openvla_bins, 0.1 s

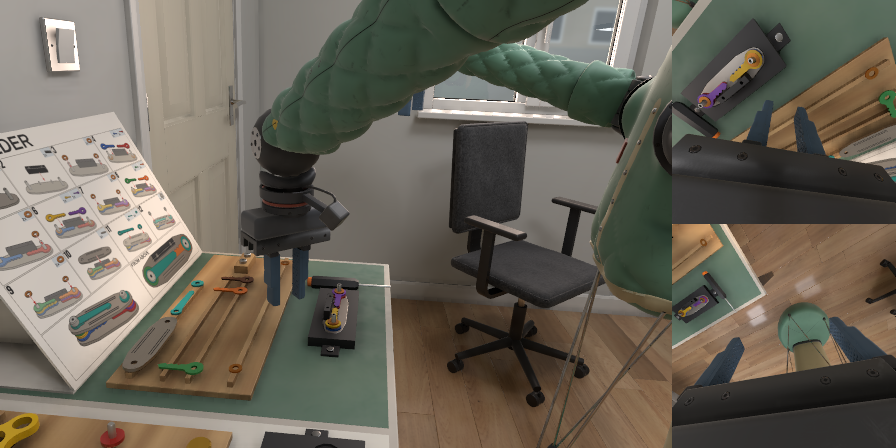R 140 -217 893, -4 95 32, 34 -29 89, 110. L -69 94 669, -4 94 33, -82 16 -56, 29. Base. Camera 1190, 4 -95 -32

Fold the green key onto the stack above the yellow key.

128 128 128 128 128 128 255 116 132 115 129 102 119 66 128 128 128
